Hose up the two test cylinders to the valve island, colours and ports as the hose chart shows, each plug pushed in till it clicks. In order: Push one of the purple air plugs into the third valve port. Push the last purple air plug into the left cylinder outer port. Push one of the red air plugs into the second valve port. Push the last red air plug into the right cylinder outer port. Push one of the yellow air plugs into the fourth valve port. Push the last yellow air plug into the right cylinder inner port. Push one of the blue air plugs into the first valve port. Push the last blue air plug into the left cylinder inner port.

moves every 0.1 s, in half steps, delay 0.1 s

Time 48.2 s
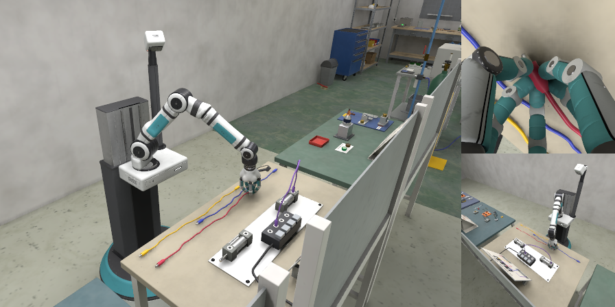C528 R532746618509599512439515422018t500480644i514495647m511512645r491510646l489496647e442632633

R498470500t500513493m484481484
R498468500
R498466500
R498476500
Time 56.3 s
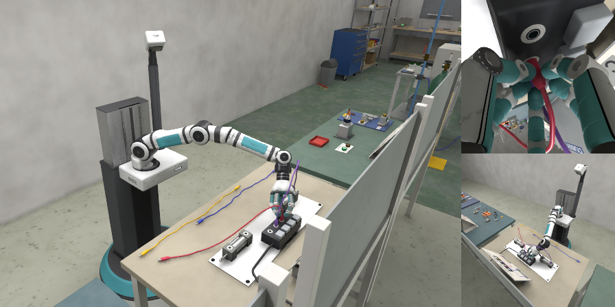C528 R563731551497575434496434425024t500480642i519495646m515515645r487514646l483495646e469668622

R499460546t500495503m500504501l494498500
R499462564i502499500
R500468570t500500501
R499480546
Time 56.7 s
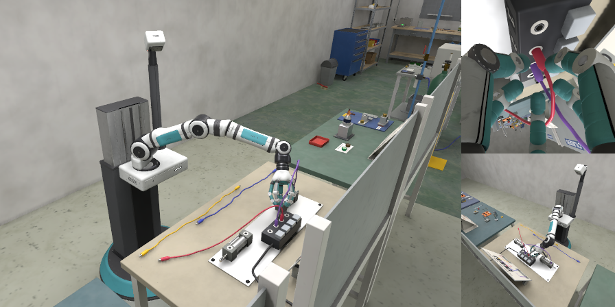C528 R564724562497575434496434425036t500473646i524492646m515520646r484521646l476493646e467662627

R498490516
R496500500502500500500
hold
R494498497
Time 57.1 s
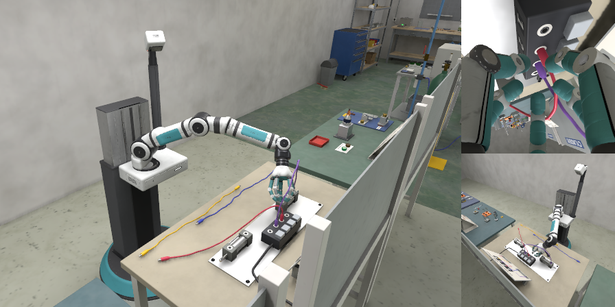C528 R564722566497576435496435424036t500474646i524492646m515520646r484521646l475493646e467660629

R477496489503496506500
R454498479506490515500
R433496466511482523500
R418498460515476530500
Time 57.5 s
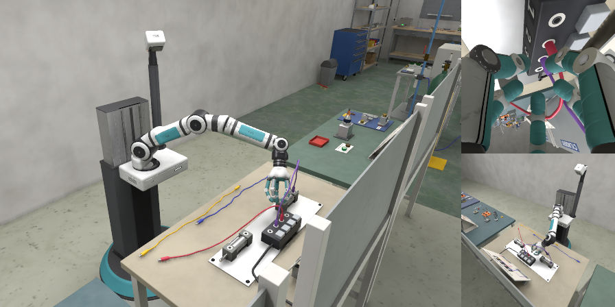C528 R558722563495577437505437423036t500474646i524492646m515521646r484521646l475493646e464656628

R403498452520466535500
R392498445524456539500
R384496440528446537500
R384498442528442535500
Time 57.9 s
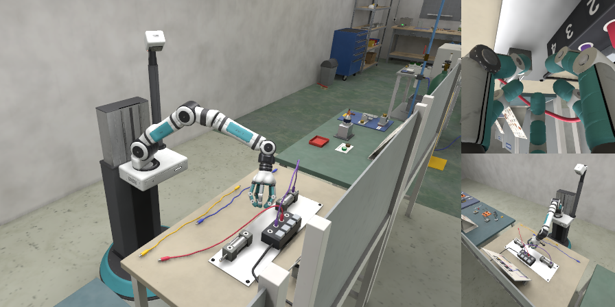C528 R537723553490584446542455421036t500474646i524492646m515521646r484521646l475493646e453644623

R386498442527440531500
R388498445525438527500
R388498445524436523500
R388498445520434520500
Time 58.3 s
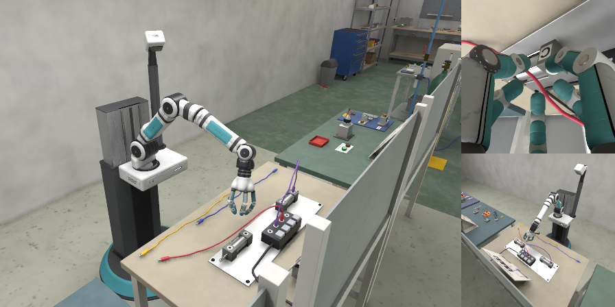C528 R513723541493591459581481444036t500474646i524492646m515521646r484521646l475493646e438633618

R388498445516434518500
R386498444512436516500
R384500444509438513500
R382500444505442511500
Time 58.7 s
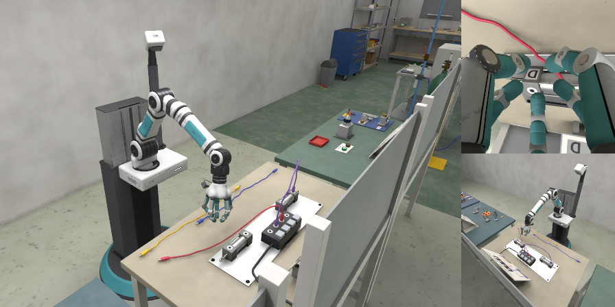C528 R489723529499594467599497487036t500474646i524492646m515521646r484521646l475493646e424626616

R384500444501448508500
R384502444499454508500
R386510444497464510500
R388518445497472510500
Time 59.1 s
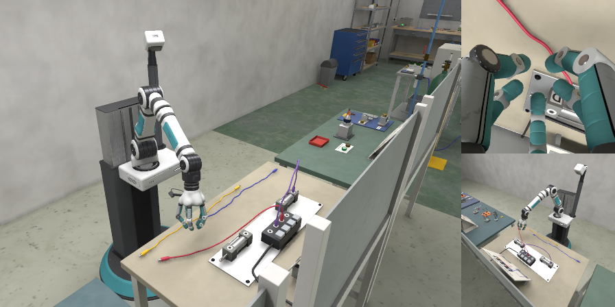C528 R465724517505595469597503523036t500474646i524492646m515521646r484521646l475493646e412623615

R401528452499482508500
R420534463
R443532473500500504500
R458526481
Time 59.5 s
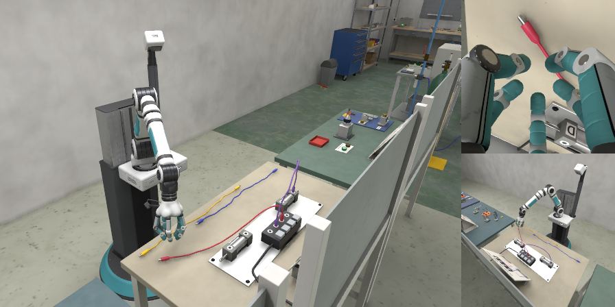C528 R446731507504595469594507534036t500474646i524492646m515521646r484521646l475493646e407624610

R477516491
hold
hold
R500498502
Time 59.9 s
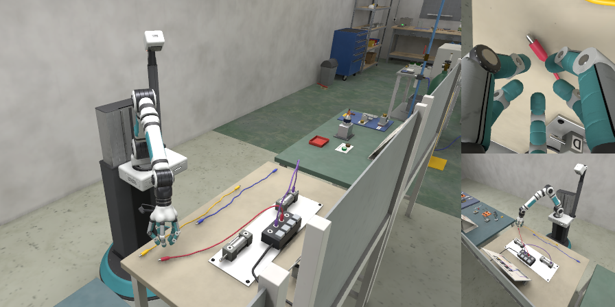C528 R442734505503595469594508533036t500474646i524492646m515521646r484521646l475493646e406625607

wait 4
R500500502
hold
hold
hold
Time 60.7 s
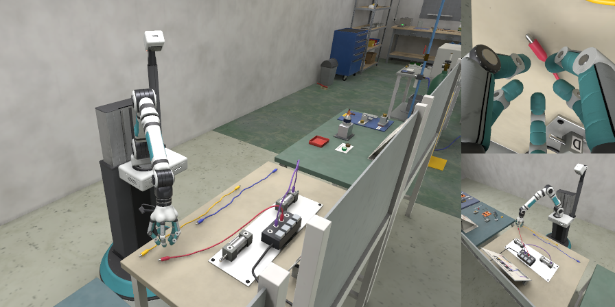C528 R442734505503595469594508533036t500474646i524492646m515521646r484521646l475493646e406625607

R501512494512500503500
R502526486523502507500
R500534480527502507500
R500532482525502507500
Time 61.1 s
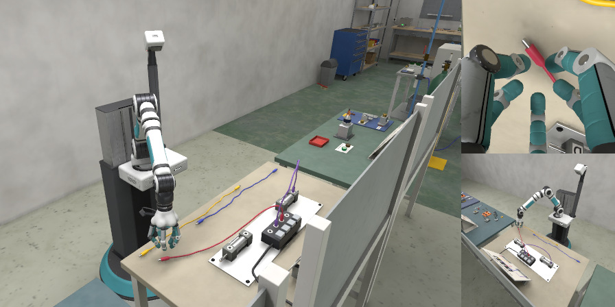C528 R442738503500598479594507533036t500474646i524492646m515521646r484521646l475493646e408628602

R500530484525502509500
R502532484525502509500
R501532490516500504500
R498530496506500501500
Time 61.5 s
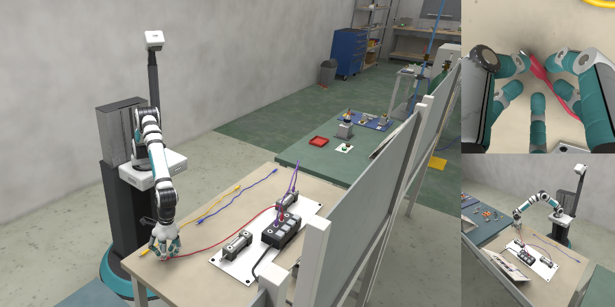C528 R443745500494600497594507533036t500474646i524492646m515521646r484521646l475493646e413639589

R498520502
R500512502
R500506502
R500506502
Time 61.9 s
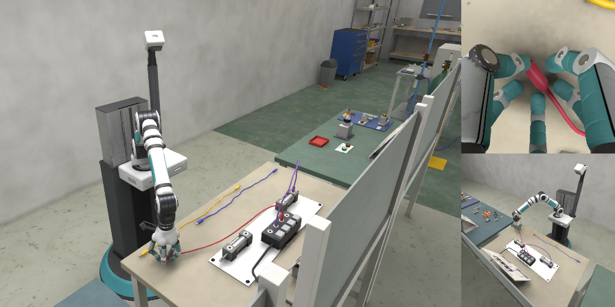C528 R442749499494600498594507533036t500473646i524492646m515521646r484521646l475493646e414642586

R500506502
hold
Rt500502500
Rt500502501
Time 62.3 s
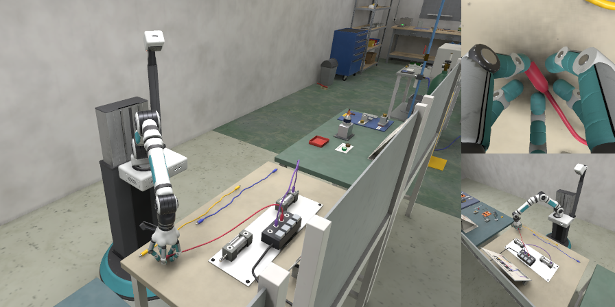C528 R442749499493600498594507533036t500473646i524492646m515521646r484521646l475493646e414642586

hold
hold
hold
hold
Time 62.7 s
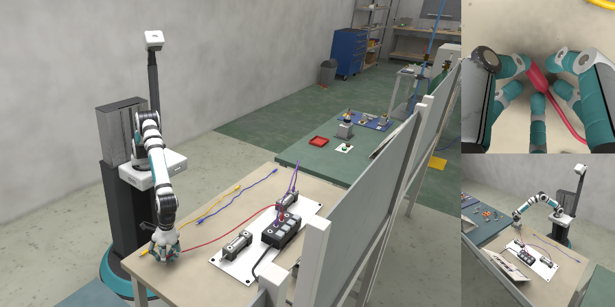C528 R442749499493600498594507533036t500474647i524492646m515521646r484521646l475493646e414642586

R502506504t500503499l501500500
R502506504500500500500t500502499i497501500m498497500r502497500l504501500
Ri496501500m497496500r503497500l505501500
Ri496501500r503497500l505501500
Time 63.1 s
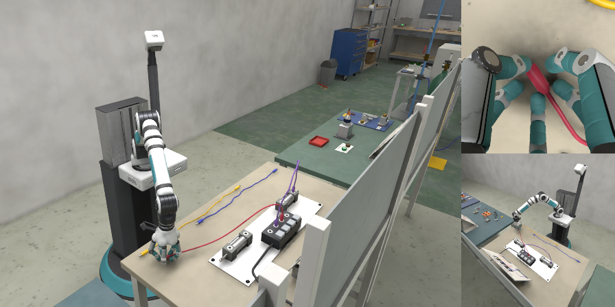C528 R442749499492600498594508533034t500475646i523492646m514519647r485520646l477493647e414642586

R500502504500500500500t500500501i496501500m497496500r503496500l505501500
Rt500499500i496501500m497496500l505502500
R502502502500500500500i496502500m497496500r503496500l505502500
R502502502500500502500i495502500m500500499r503496500l505502500
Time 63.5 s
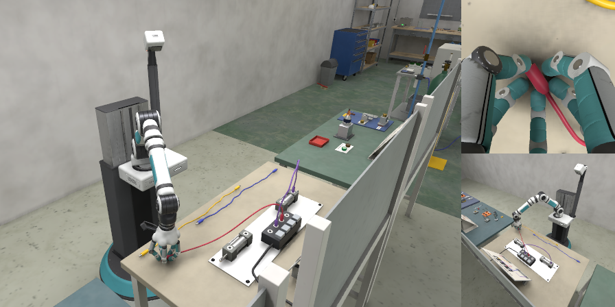C528 R442749499492600497594509533028t500474647i519494647m512516647r488516647l483494647e414642586

R500498502497500506500i495502500r501500500l505502500
R500494504497500508500i495501500r500501500l505502500
R502488504497500508500i495501500l501500499
R500484502497500506500t500504499i495501497m496496498r504494497l506502496
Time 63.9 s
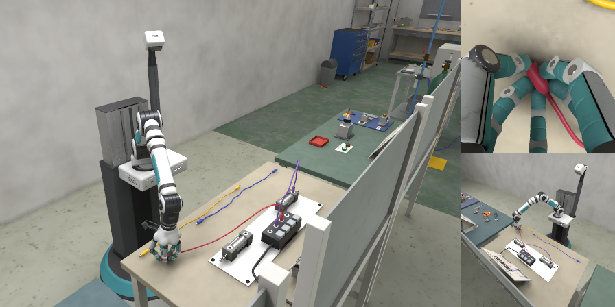C528 R442749500487599496593513533028t500473646i515495647m512516646r489516647l487496648e415642587

R500480502t500511495i485505490m490487492r510485490l516505489
R498478502t500513494i481506487m488484489r513482488l521506487
R500474502m489486490r512485489
R500470500t500506497i481507487l520507487
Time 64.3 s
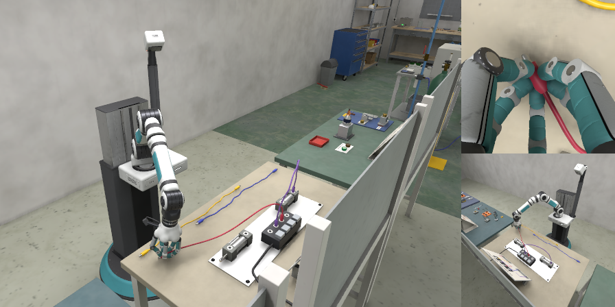C528 R442745500486599495593515533018t500480644i513495646m511512645r490511645l488496646e415641588

R500466500m489490492r512488491
R498466502l520508487
R498478502
hold
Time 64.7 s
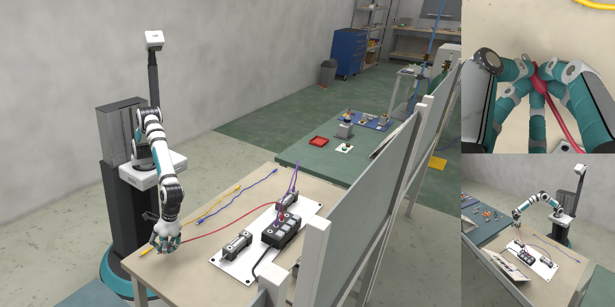C528 R442738500486599495593515533018t500480644i513495646m511512645r490512645l488496646e415639590

hold
Rr513488490l520507486
R502494502
R516482504498500496500m488490492
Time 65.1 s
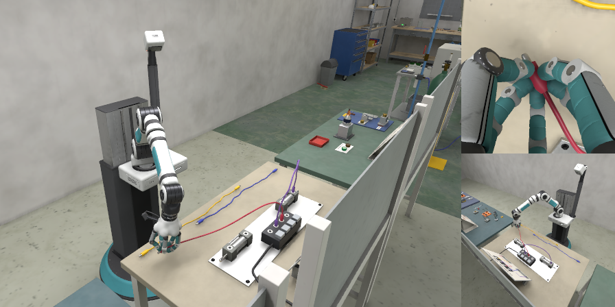C528 R442738500486599495593515533018t500480644i513495646m511512645r490512645l488496646e415639590

R532470504499500490500
R542464505499502478500m488490491r513489490l520508486
R548464506500506466500
R552464506501510456500i480508485m487489490r514488489l521508485
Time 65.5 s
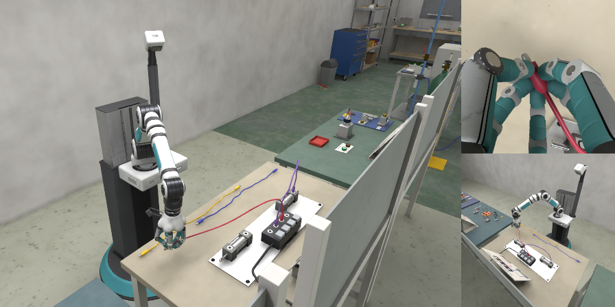C528 R450733500497600495595505532018t500480644i513495646m511512645r491512646l488496646e414637592

R554468506504512450500t500510495i478507485m487485488r513482487l523507485
R554472504504514448500t500512494i476508483m485483486r515481484l525508482
R556478504506516448500t500513493i475508482m485482485r516480483l526509481
R556484504508516449500
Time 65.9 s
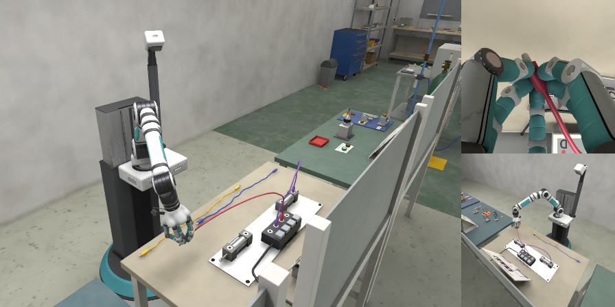C528 R463726501531595496593471522017t500480644i513495646m511511644r490511645l489496646e410634594

R558488505508518449500
R562492507508520449500
R568496508510522451500
R578500507512524451500
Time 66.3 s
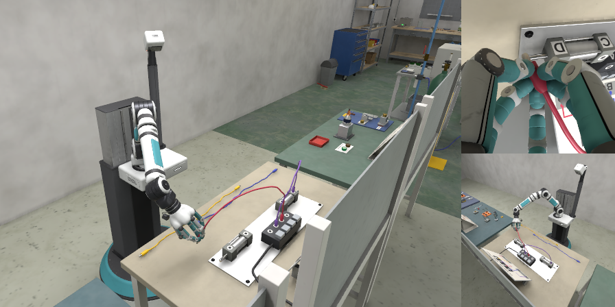C528 R477724502562578495578438508017t500480644i513495646m511511644r491511645l489496646e408633594

R588504508511522453500
R588504508508516465500
R582502507503510478500
R566500508501504488500
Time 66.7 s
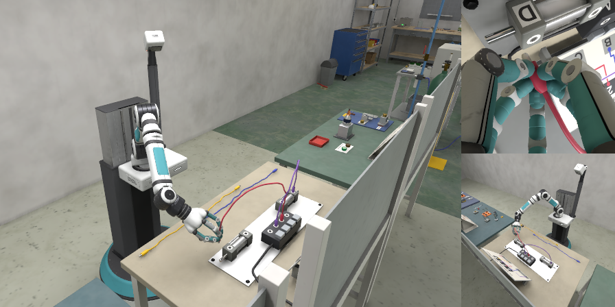C528 R496724503580559490558419493017t500480644i513495646m511511644r491511645l489496646e412636592

R547500508
R524498503
hold
hold
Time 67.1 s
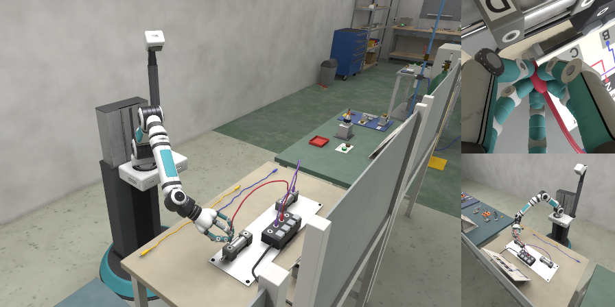C528 R505724504582556490555417492017t500480644i513495646m511511644r491511645l489496646e416638591

R498498502
hold
R500500502
R500514498
R500528496
R498526498
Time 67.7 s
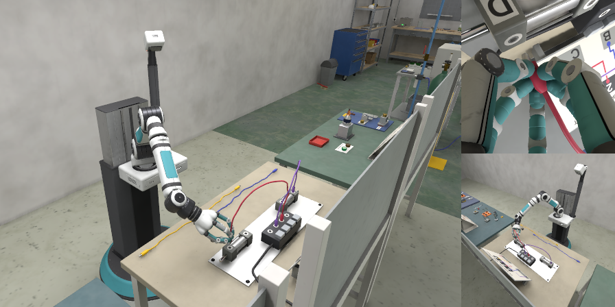C528 R505727504582556490555417492017t500480644i513495646m511511644r491511645l489496646e416639590

R498516500
R498508502
R498506502
R498506502
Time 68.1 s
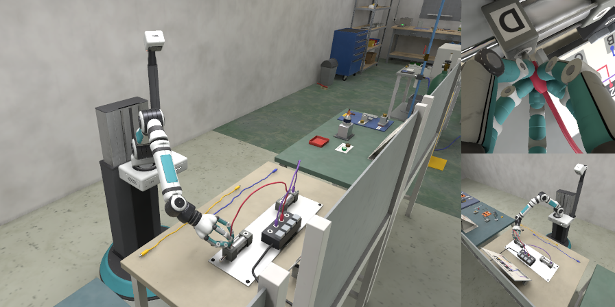C528 R505730503582556490555417492017t500480644i513495646m511511644r491511645l489496646e417641589

R500510502
R500512502
R500516502t500511494i477508484m486485488r514483486l524508483
Rt500513493i475508482m484483486r515481484l526509481
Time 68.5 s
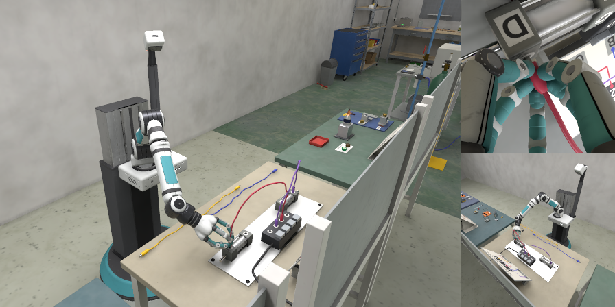C528 R504732504582556490555417492017t500480644i513495646m511511644r491511645l489496646e417641588

Rm484483485r516480483
hold
Rl526508481
R502508502500500502500
R504508502502500514500
R506510501503500527500
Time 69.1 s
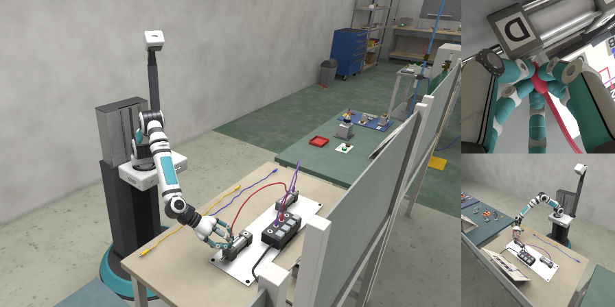C528 R504733504582556489555417492017t500481644i513496646m511511644r491511645l489496646e417642588

R506508501504500533500
R506508503504500535500
R506508501506500535500
R506510501504500533500
